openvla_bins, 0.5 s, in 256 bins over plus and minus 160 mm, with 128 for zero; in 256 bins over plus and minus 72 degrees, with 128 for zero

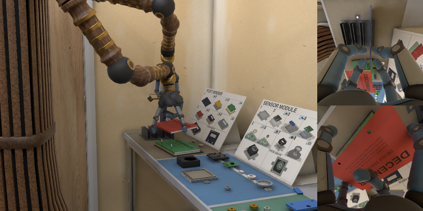R 77 100 1929, 13 97 21, 90 -20 38, 65, tips 0 -110 179, 116 0 175, 0 -25 114, -116 0 175. L 47 -31 2175, -1 99 15, 44 -13 89, 31, tips 0 25 179, 25 0 179, 0 -26 179, -26 0 178. Base. Camera 525, 0 -99 -16

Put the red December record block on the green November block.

140 172 124 123 126 138 84 128 128 128 128 128 128 128 128 128 128 128 128 128 135 130 128 128 128 41 128 128 128 128 128 128 128 128 128 128 128 128 128 128 128
